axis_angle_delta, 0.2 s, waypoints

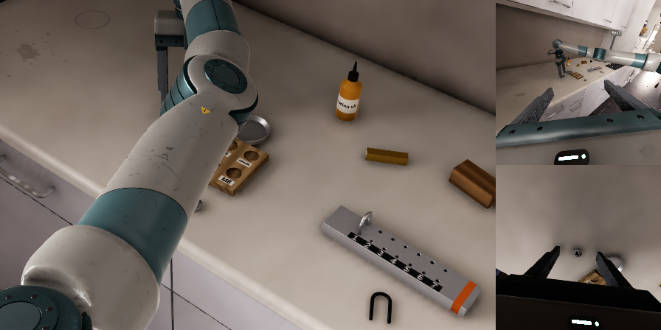R 745 -443 931, -20 2 -98, -14 -99 1, 92. L 627 100 1195, -3 -96 -27, -96 -5 28, 128. Camera -245 -336 1727, 71 -15 -68, -15 -99 6

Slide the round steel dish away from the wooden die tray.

right position: -1.2 -1.7 1.7; rotation: -0.17 -0.85 -0.50 8.2
left position: 0.0 0.0 0.0; rotation: 0.32 -0.90 0.28 0.1
